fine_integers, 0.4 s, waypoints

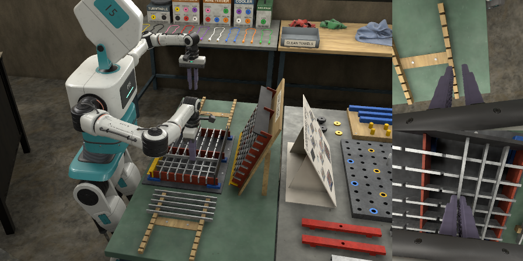R 417 -63 68, 0 0 -100, -8 -100 0, 4. L 350 421 162, 0 0 -100, -100 7 0, 18. Base. Camera 643 -1403 1082, -13 83 -54, 99 14 -2
41702,-6260,6769,-31386,1189,5,427,35024,42055,16170,-21353,23006,11,1790,0,0,0

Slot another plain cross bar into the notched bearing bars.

41706,-6276,5165,-31379,1201,0,27,35017,42050,16172,-21337,22994,33,1790,0,5,2
